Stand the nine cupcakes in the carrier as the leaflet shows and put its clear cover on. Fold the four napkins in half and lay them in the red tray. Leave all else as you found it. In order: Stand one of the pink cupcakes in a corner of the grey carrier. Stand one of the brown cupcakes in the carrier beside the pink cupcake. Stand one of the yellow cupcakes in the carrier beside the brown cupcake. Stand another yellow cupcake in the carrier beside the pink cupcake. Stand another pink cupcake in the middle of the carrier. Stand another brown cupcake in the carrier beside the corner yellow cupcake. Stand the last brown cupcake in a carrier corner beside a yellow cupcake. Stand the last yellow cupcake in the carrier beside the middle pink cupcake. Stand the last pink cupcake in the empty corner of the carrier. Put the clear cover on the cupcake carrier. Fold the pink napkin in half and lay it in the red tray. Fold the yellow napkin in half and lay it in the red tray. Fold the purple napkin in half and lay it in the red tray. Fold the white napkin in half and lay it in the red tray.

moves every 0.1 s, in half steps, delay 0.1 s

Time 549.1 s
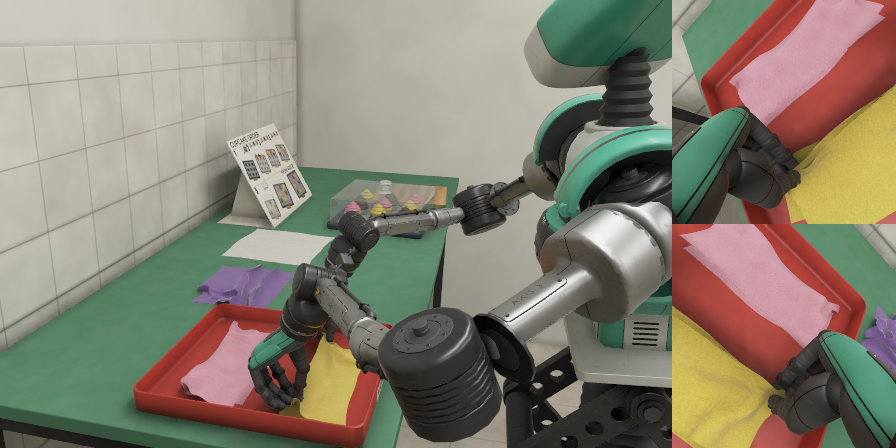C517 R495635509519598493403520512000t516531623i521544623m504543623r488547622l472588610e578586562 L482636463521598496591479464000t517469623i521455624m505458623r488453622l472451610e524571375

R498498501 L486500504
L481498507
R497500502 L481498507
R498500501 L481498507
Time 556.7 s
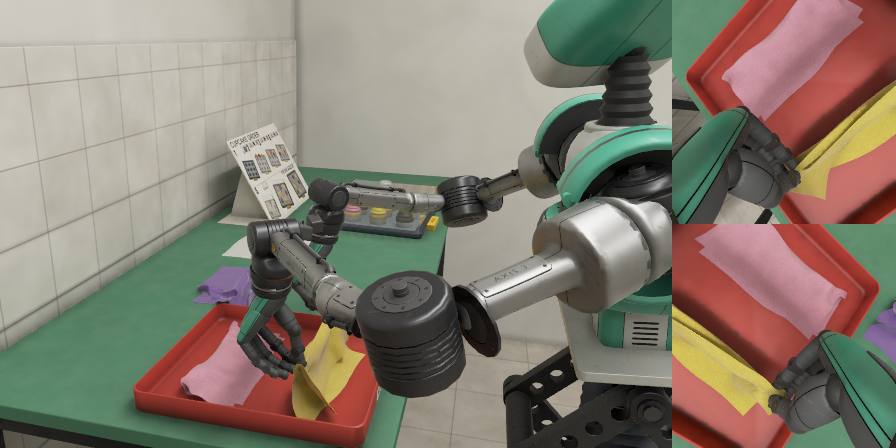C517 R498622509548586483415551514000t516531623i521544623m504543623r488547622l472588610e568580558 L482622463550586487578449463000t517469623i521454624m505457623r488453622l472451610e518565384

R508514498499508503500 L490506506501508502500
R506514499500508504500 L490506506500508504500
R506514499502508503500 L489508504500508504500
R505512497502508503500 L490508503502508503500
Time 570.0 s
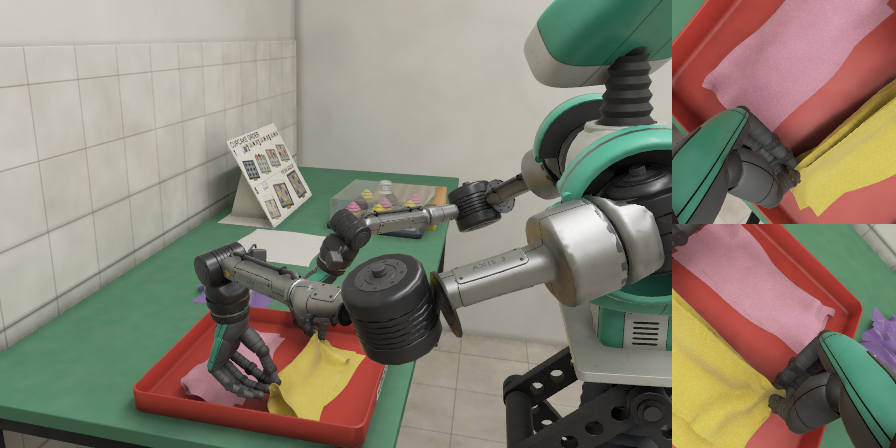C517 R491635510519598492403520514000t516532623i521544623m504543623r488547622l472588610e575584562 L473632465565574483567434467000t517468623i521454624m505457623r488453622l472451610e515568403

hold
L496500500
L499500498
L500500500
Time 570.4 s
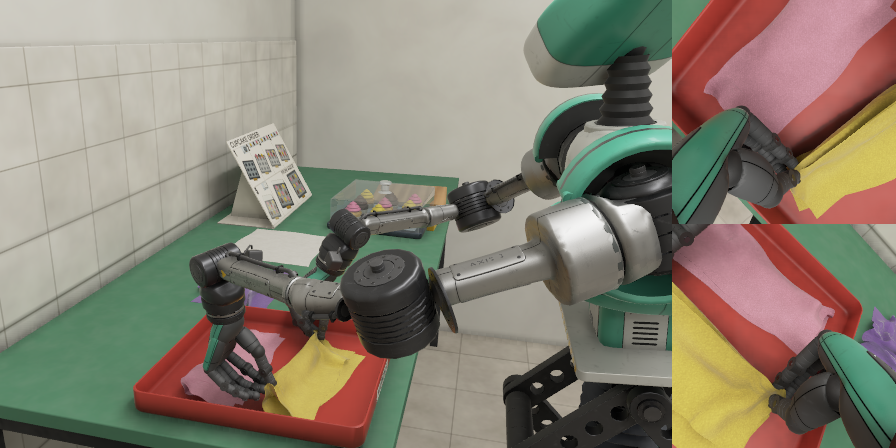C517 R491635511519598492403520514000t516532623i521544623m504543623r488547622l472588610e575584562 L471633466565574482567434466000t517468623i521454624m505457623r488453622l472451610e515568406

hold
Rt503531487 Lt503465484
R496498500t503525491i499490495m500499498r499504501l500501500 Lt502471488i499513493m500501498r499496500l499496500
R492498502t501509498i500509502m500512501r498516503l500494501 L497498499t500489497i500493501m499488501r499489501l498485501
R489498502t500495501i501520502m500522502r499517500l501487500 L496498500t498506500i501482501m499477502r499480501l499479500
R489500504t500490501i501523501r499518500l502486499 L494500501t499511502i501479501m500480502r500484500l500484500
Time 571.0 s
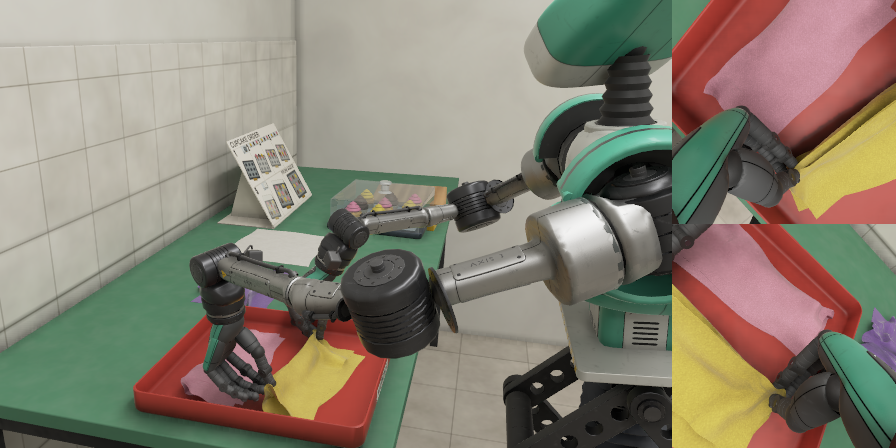C517 R490635511519598492403520514000t515533623i520547624m504546623r487551623l472587610e575583561 L471633466565574482567434466000t516466623i520451625m504454624r487449622l471447610e515568406

R489500504t499486502i501521500m500515501r501509499l501492499 L495500503t499515502i501482499m501485500r501491499l501492499
R489500504t499493501i500510500m500509500r501505499l500497499 L495500503t500508501i500490500m501491500r501494499l501495499
Ri500503500m500505500r501504499l500499500 Lt500502500i500497500m500495500
Ri500499500 Ll501497500
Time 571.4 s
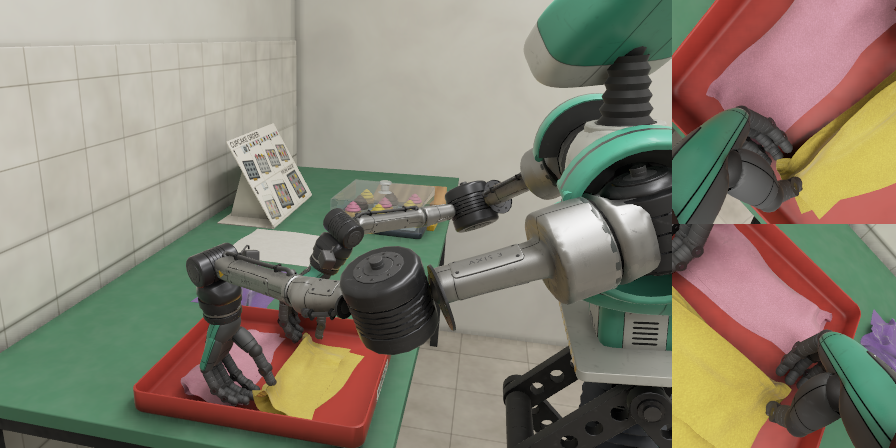C517 R488635511519598492403520514031t515523624i521571625m504568625r487567622l473574609e573583560 L470633466565574482567434466030t515477624i521430625m504432625r487433622l472431609e515567408

Li500501500
Lr500499500
hold
hold
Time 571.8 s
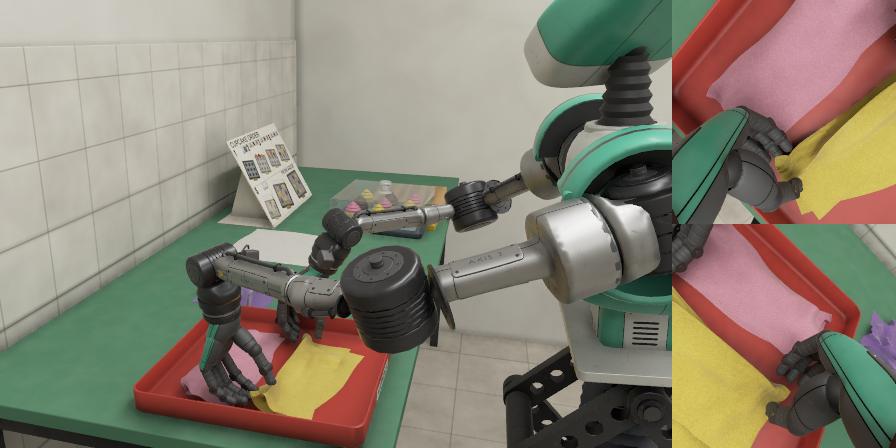C517 R487635512519598492403520514032t515523624i521570625m504570625r487570622l473573609e573583560 L470633466564574482567434466032t515477624i521430625m504430625r488430622l472428609e515567408

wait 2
R499488498501500502500 L497490499500500504500
R497476499 L496480500502500508500
R496466500502498503500 L491474501504500511500
R497466502t500497500i500503500m500503500r500503500l500503500 L489472502504498511500t500503500i500497500m500497500r500497500l500497500
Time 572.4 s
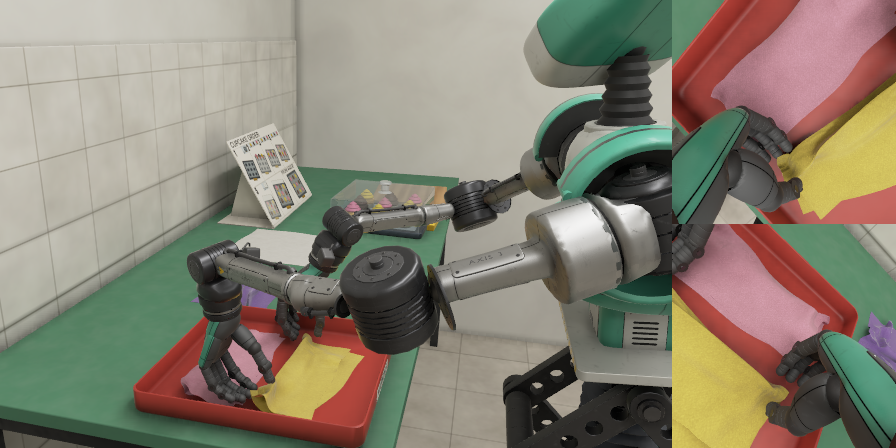C517 R487633511519598493403520514032t515523624i521570625m504570625r487570622l473573609e573583561 L469632466562576482569436466032t515477624i521430625m504430625r488429622l472428609e515567406

R490466503500498504500t500492500i500508500m500509500r500509500l500509500 L484470505504498514500t500508500i500491500m500492500r500491500l500491500
R484468505500498504500t500486500i500514500m500514500r500513500l500514500 L478472506506498518500t500514500i500486500m500486500r500487500l500486500e493482481
R482476506501498506500t500483500i500517500m500517500r500517500l500514500 L478480506506498522500t500517500i500483500m500483500r500485500l501487500e497486474
R482486506502498508500t500484500i500515500m500515500r500515500l500511498 L481486507508498525500t500516500i500485500m500485500r500485500l501489498
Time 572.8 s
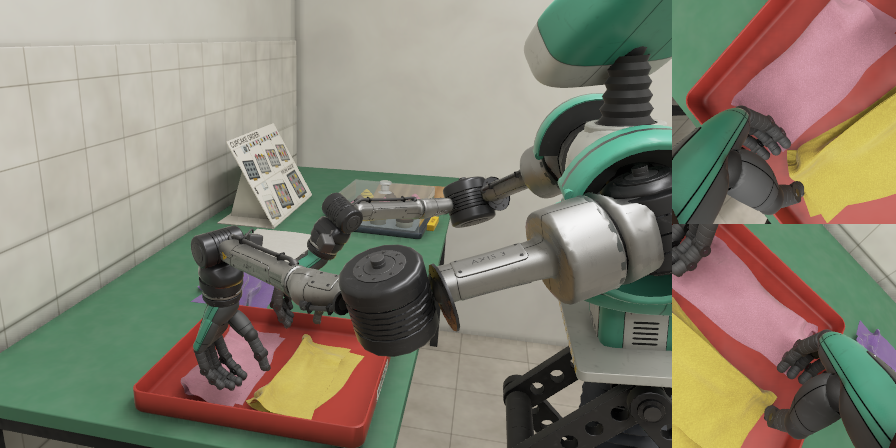C517 R485626512516599494402516513052t515514624i521580625m504581626r487581622l473584610e571581561 L465626468553583486576446464051t515486625i521419625m504420625r488419622l472416610e514564401

R475494508504500511500 L481492507507498528500
R467496510504500514500l500504499 L475494508508498530500l500495498
R460496512505500516500l500501500 L471496510509498532500
R458496515505500516500l500501500 L469496511509498532500
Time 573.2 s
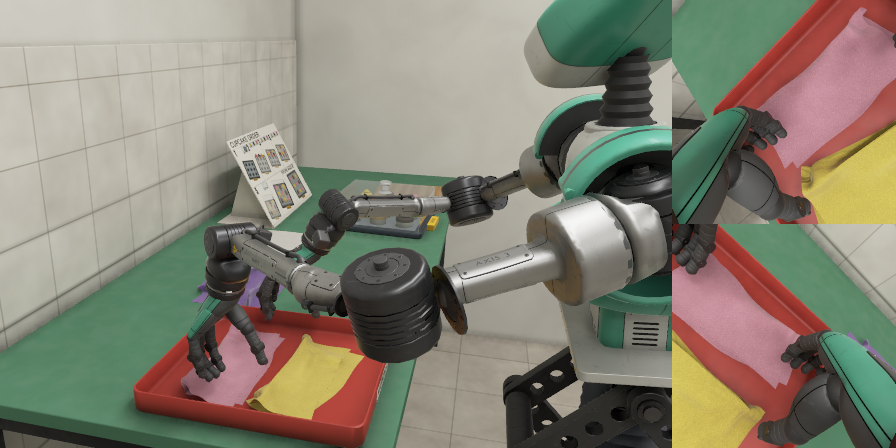C517 R480624514509599496401510513076t515501624i521592625m504593626r487593622l472592608e571581561 L460625469538592490584461463076t515499625i521408625m504408625r487407622l474411609e514564397

R457496514505500516500l500501499 L471496510509498532500
R457496514503500517500 L471496510509498532500l499497499
R457496514503500517500 L471496510509500532500
R457496514505500516500e490496494 L471498510509500532500
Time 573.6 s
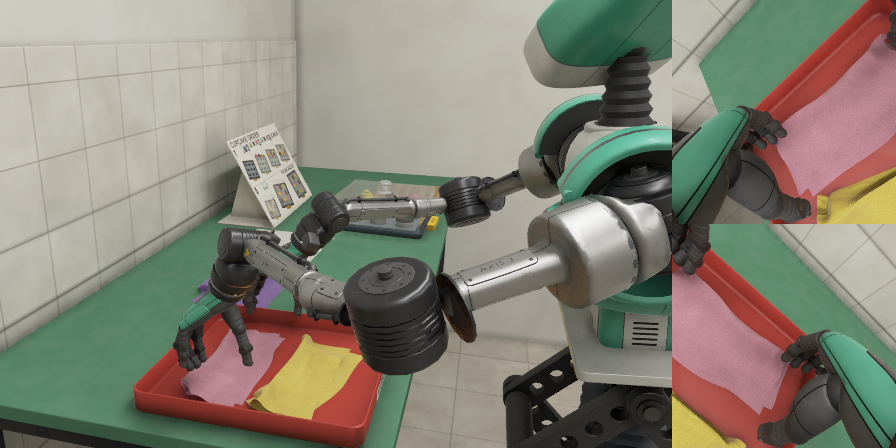C517 R471624517498600499401499513077t515500624i521592625m504593626r487593622l473592608e569581559 L453624471518598497591483463077t515499624i521407625m504408625r487407622l473408608e516565393

R457496514505500516500e489494493 L469498511509498532500
R457496514505500516500 L469498511508498530500
R461498513505500516500 L473496509507498528500
R465498511504500514500 L477500509506498526500
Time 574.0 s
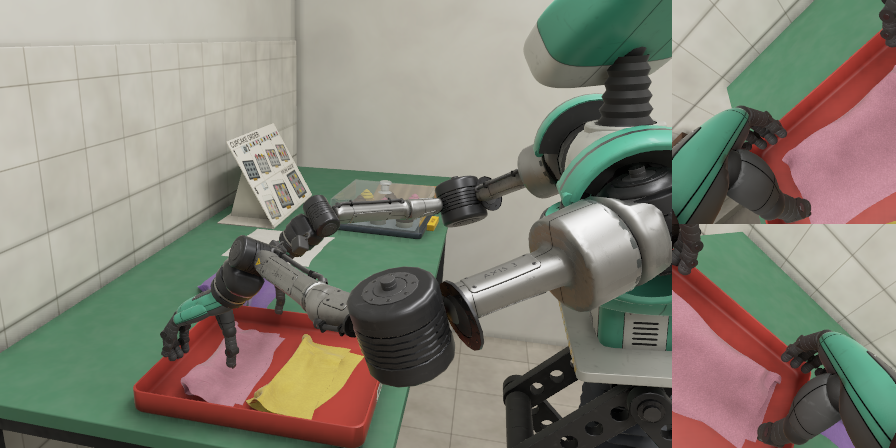C517 R461623520488599501402488513077t515500624i521592625m504593626r487593622l473591609e567580558 L446624474496600503593505463077t515499624i521407625m504408625r487407622l472405607e517567391

R473498509502500511500 L482498506506498522500
R481498507501500509500 L487498505504500514500
R490500503 L494500501502500508500
L498500501
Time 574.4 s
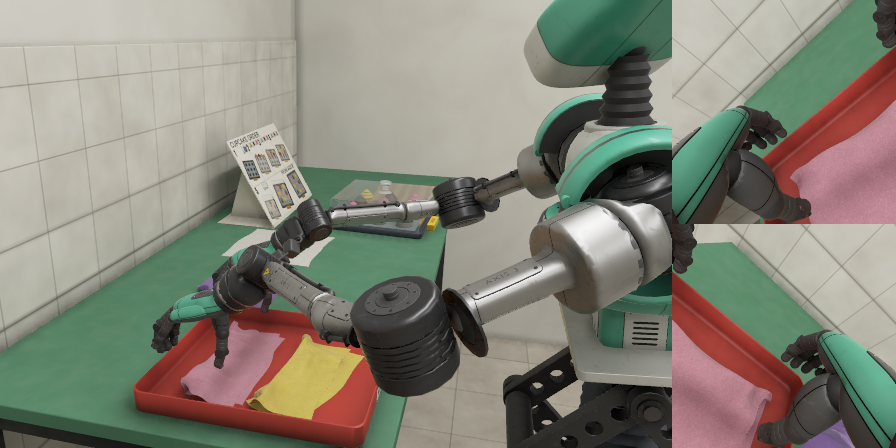C517 R455623522480598503403480512077t515500624i521592625m504593626r487593622l473591609e566580556 L442623475482598506591520464077t515499624i521407625m504408625r487407622l472405607e518569390

R500498500
hold
hold
B500498500
B501490500
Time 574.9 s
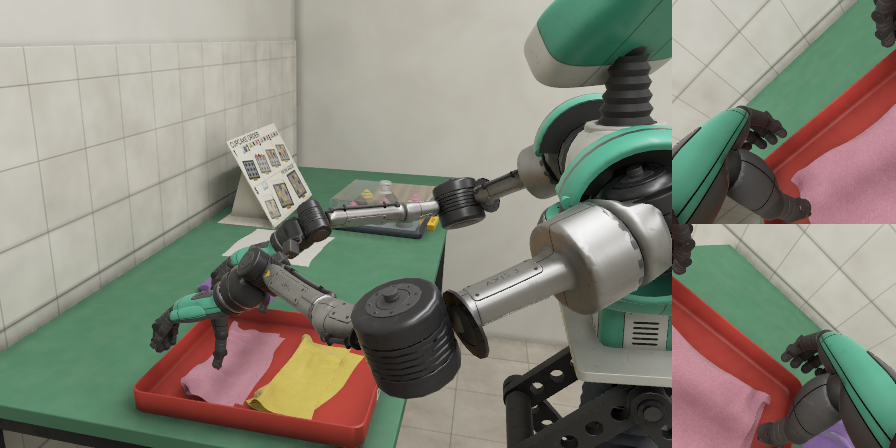C517 R455623522479598503403479512077t515500624i521592625m504593626r487593622l473591609e566580556 L442624475480598507591521464077t515499624i521407625m504408625r487407622l472405607e518570390

B503479500
B505467501
B506457501
B507448501
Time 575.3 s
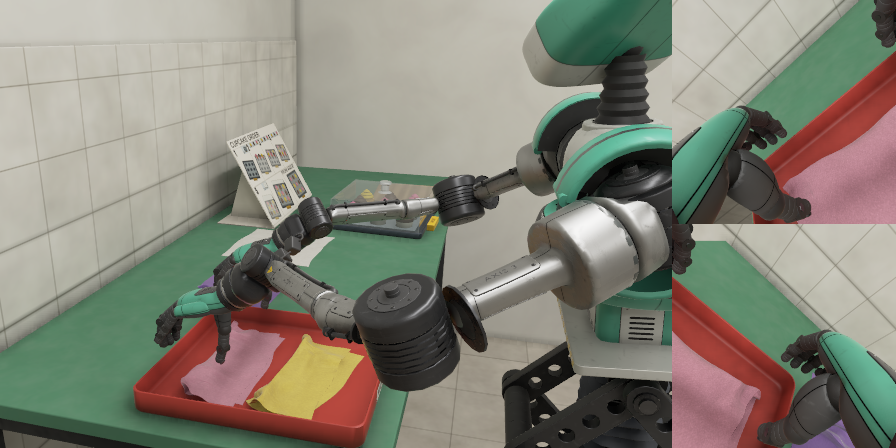C517 R456622530479598503403479512077t515500624i521592625m504593626r487593622l473591609e567580567 L443624484480598507591521464077t515499624i521407625m504408625r487407622l472405607e519570401

B507441500
B508435501
B509431501
B510429501
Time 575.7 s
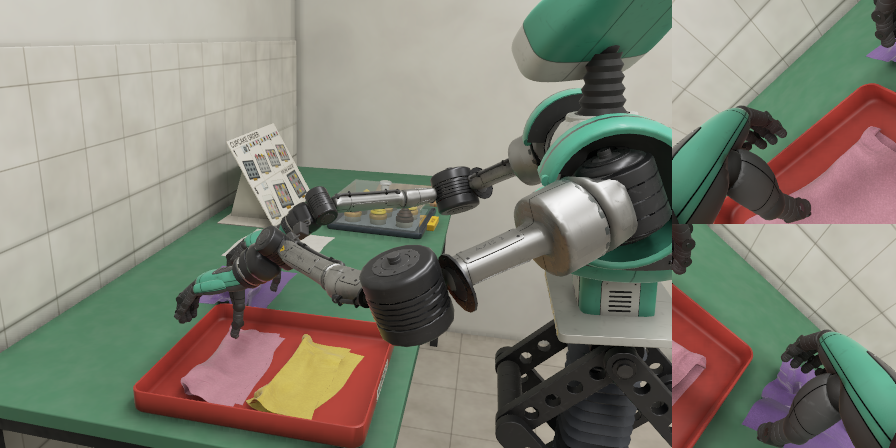C517 R458623551479598503403479512077t515500624i521592625m504593626r487593622l473591609e569580585 L445624505480598507591521464077t515499624i521407625m504408625r487407622l472405607e522570420

B509430501
B509432501
B508437501
B508442500
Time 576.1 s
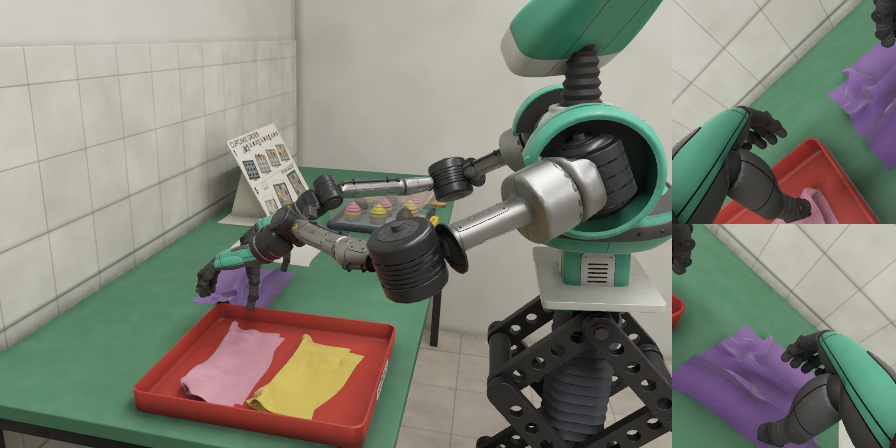C517 R462623583479598503403479512077t515500624i521592625m504593626r487593622l473591609e573580620 L449624536480598506591521464077t515499624i521407625m504408625r487407622l472405607e526570454

B506450501
B505459501
B504470501
B503481500
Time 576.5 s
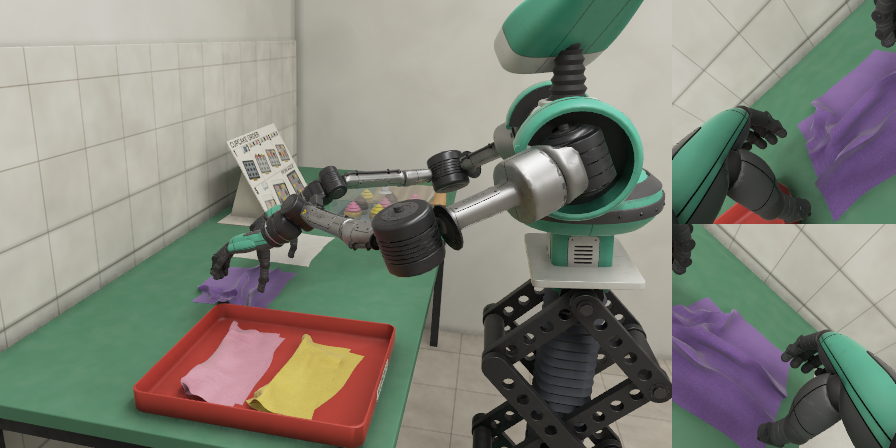C517 R464623600479598502403479511077t515500624i521592625m504593626r487593622l473591609e575580634 L451624554480598506591521464077t515499624i521407625m504408625r487407622l472405607e528570468

hold
hold
hold
hold
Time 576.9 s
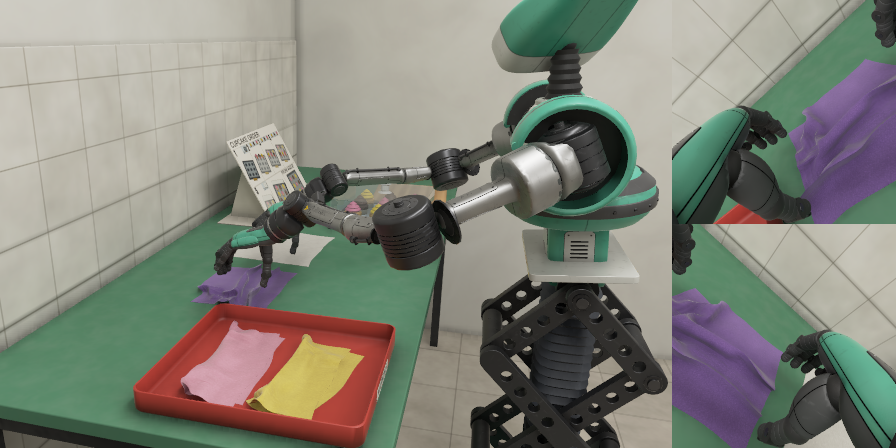C517 R464623605479598503403479511077t515500624i521592625m504593626r487593622l473591609e575580639 L452624558480598506591521464077t515499624i521407625m504408625r487407622l472405607e529570473

hold
R500502504 L500500504
R498510501 L499510503
R497520499501500502500 L496520500501500502500
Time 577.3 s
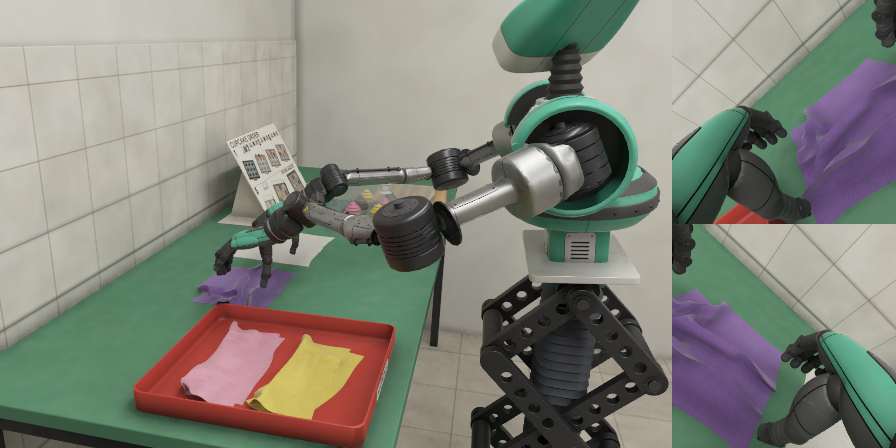C517 R464623605479598503403479511077t515500624i521592625m504593626r487593622l473591609e575581639 L452624558480598506591521464077t515499624i521407625m504408625r487407622l472405607e529570473

R496528500502500503500 L494528501500500504500
R496532505503502505500 L493530504501500506500
R494534506 L495532507
R496534505500502504500 L494530506502500503500
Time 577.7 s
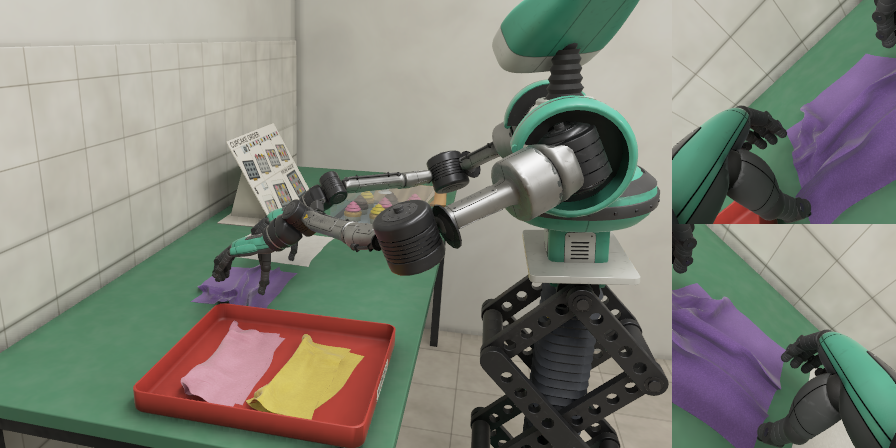C517 R463628604477597504403477511077t515500624i521592625m504593626r487593622l473591609e575582638 L451629558478597507591523464077t515499624i521407625m504408625r487407622l472405607e529572475

R498530504500500504500 L493528504
R499528503 L498526504502502503500
R498520501501500502500 L498518504
R498514501 L500514500
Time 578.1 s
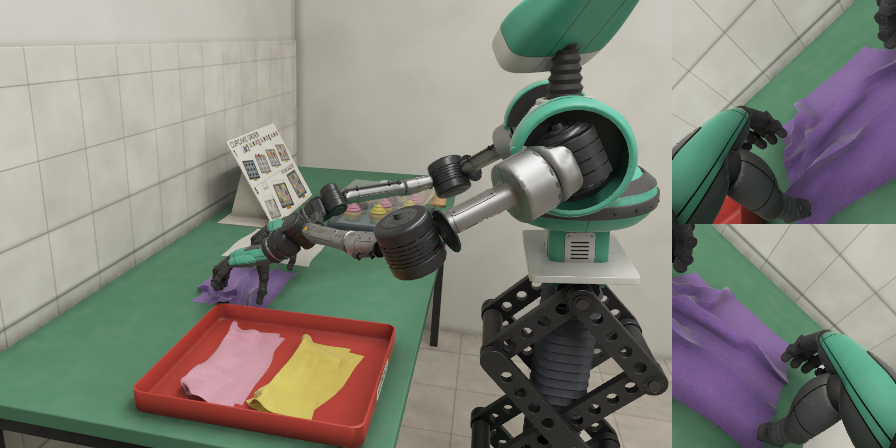C517 R462634606475597504404475512077t515500624i521592625m504593626r487593622l473591609e576585636 L449634559476597508590525464077t515499624i521407625m504408625r487407622l472405607e530575477

R498508501 L499510498
R500508500 L500508500
hold
L500504500
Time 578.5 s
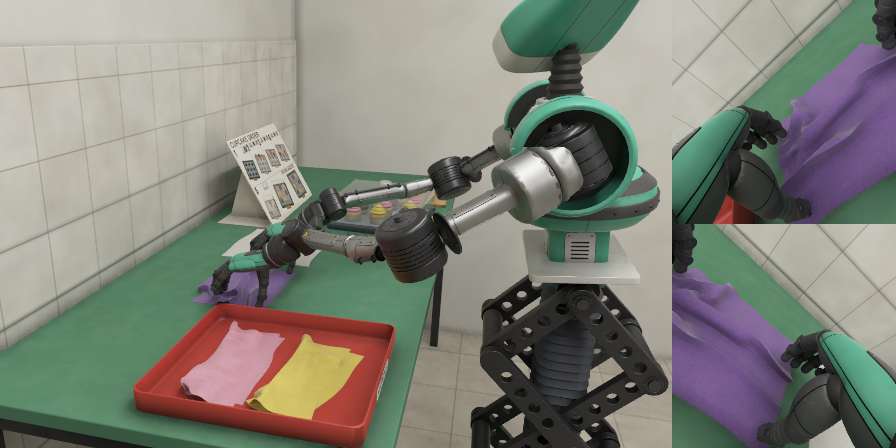C517 R462636605475597505404474512077t514500624i521592625m504593626r487593622l473591609e576585635 L449637559475597508590526464077t515500624i521407625m504408625r487407622l472405607e531576478

Rt501500500
Rt502500500
hold
R504504500 L506502499
R515504498 L516502495
R526504494t502499500 L526502494
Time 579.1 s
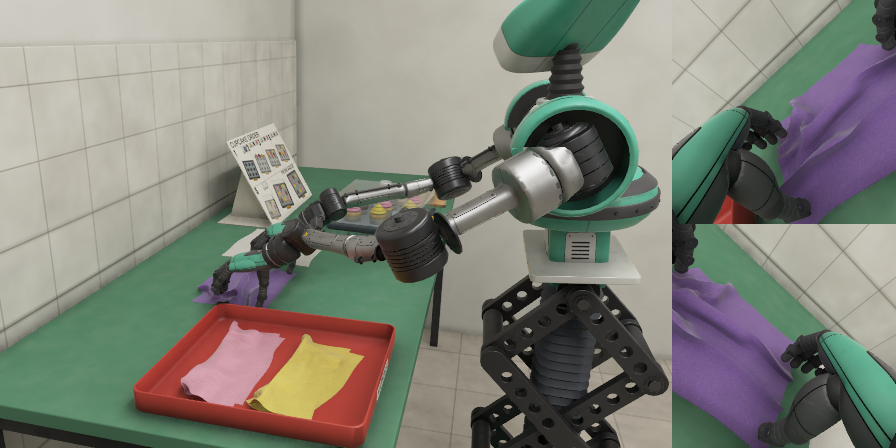C517 R462636605475597505404475512076t514502624i521592625m504593626r487593622l473591609e576586635 L450637559476597508590526464076t515498625i521407625m504408625r487407622l472405607e531576478

R533504492t502497500 L532502491
R535504489t502495500 L534502491t501504499e506500475
R534504491t502493500 L535502489
R534504491 L536502490t501505499
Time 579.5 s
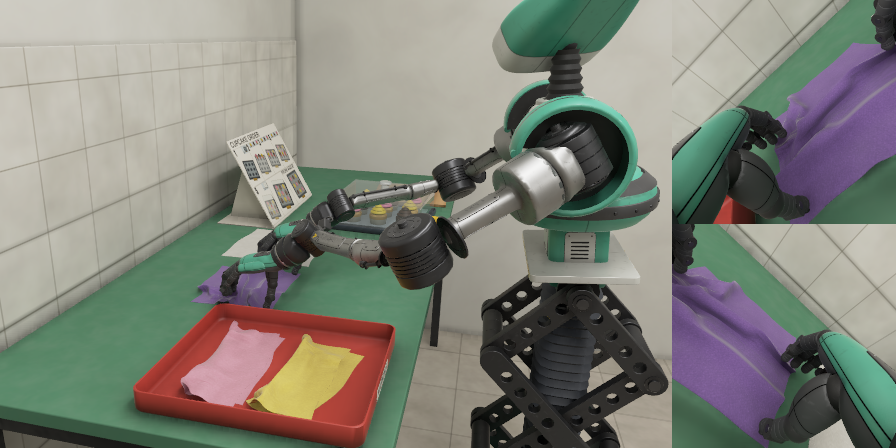C517 R468636604475597505404474512072t515505625i521592625m504593626r487593622l473591609e580587638 L455637558476597508590526464073t515496625i521407625m504408625r487407622l472405607e532577473

R535504493t501492499e522502517 L533502490t501505500
R536504490t501491499e522502517 L534500491
R536504490t500491499e521504516 L534500491498498501500t500506500
R536504490t500492499e521506513 L536502490
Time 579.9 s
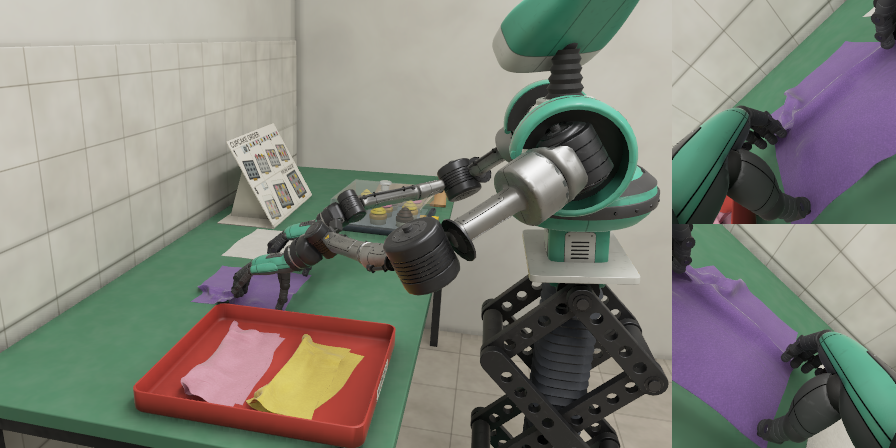C517 R475636602474597505404474512075t516503625i521592625m504593626r487593622l473591609e585588642 L463637556476597508590526464076t515499625i521407625m504408625r487407622l472405607e534578467

R534504491t500492499 L534502491500500500500
R534506491 L536502490
R536506490t500493499 L536502490
R537506492 L536502490
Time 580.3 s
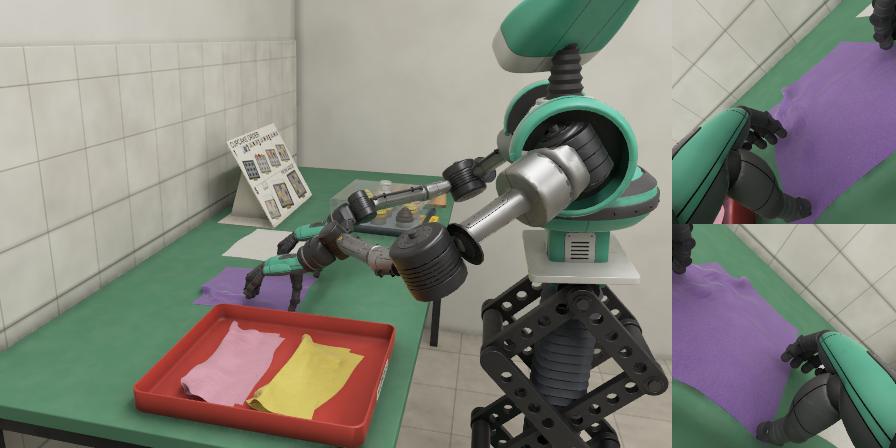C517 R481636600474597504404474512077t515501625i521592625m504593626r487593622l473591609e589589644 L470637554475597508590526464077t515499625i521407625m504408625r487407622l472405607e536578463

R537506492 L534502491t500504499
R537506492 L534502491
R536506490 L534502491
R534506491 L533502490e509498483
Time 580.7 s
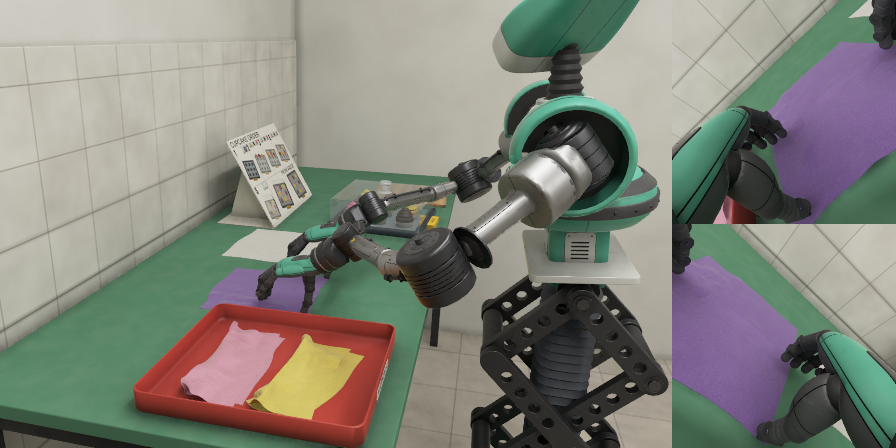C517 R487636599474597504404474512077t515501625i521592625m504593626r487593622l473591608e592589645 L475637553475597508590526464077t515499624i521407625m504408625r487407622l472405607e538579460

R533506492 L532502491e507496484
R526506494 L524502493
R516504495 L514502496
hold
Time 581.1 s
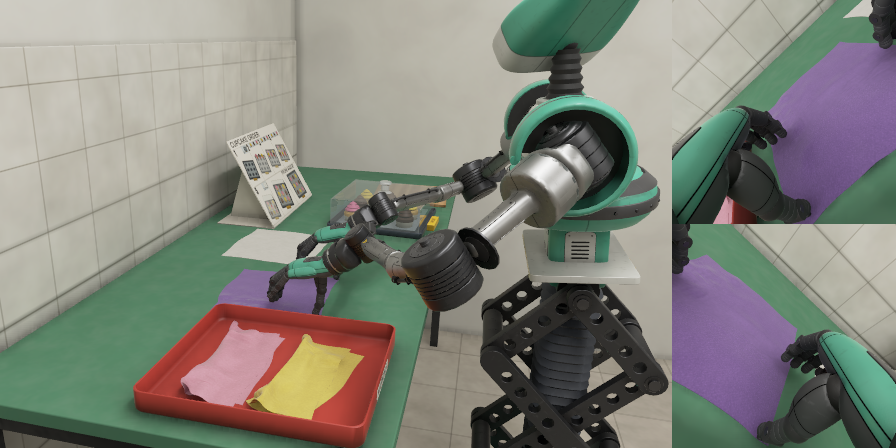C517 R493636598474597504404474512077t515501625i521592625m504593626r487593622l473591608e596590647 L482637551476597508590526464077t515500624i521407625m504408625r487407622l472405607e540578457

hold
hold
R500496500 L498492501
R497486502t500498499i500497500m500497500r500497500l500501500 L494482501t500499500i500503500m500503500r500502500l500502501
